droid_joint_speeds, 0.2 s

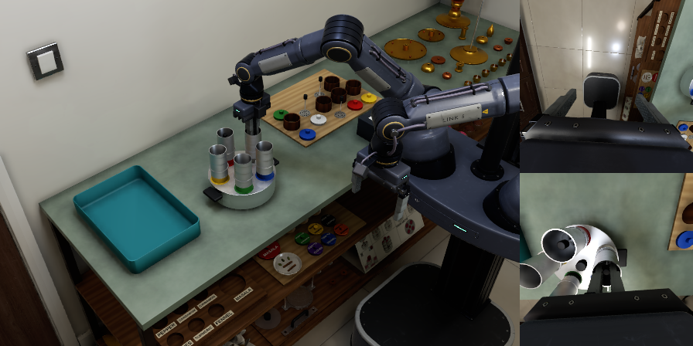R joints 6 40 -67 86 32 59 13, 353 -570 976, 0 0 -100, -100 -6 0, 12. L joints -41 37 -4 79 -14 77 41, 445 -33 1129, 0 0 -100, 0 -100 0, 110. Torso joints 575. Base. Camera 1230 483 2011, -49 -57 -66, -75 66 -2

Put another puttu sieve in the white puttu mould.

[0.02, 0.01, 0.02, -0.01, 0.01, 0.00, -0.01, 0.75, 0.00, 0.01, 0.00, -0.01, 0.00, 0.01, 0.00, 0.00, -0.001, 0.000, 0.000, 0.00]
